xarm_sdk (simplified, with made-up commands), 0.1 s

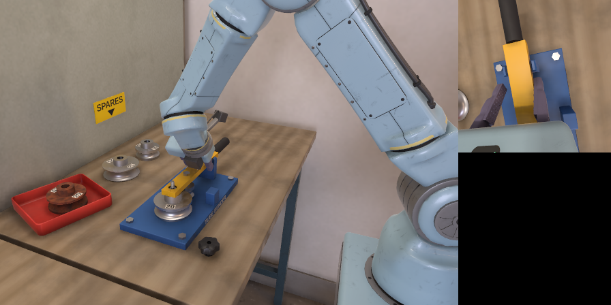R 515 -133 66, -2 -58 -81, -100 3 0, 49. Base. Camera 227 547 446, 30 -86 -42, -94 -34 4
arm.set_servo_cartesian([514.8, -132.8, 66.2, -179.9, -35.4, -91.9])
arm.set_gripper_position(576)
base.move(0.0, 0.0, 0.0)

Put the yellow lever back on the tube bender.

arm.set_servo_cartesian([509.4, -132.2, 77.2, -179.9, -35.4, -91.9])
base.move(0.0, -0.1, 0.0)
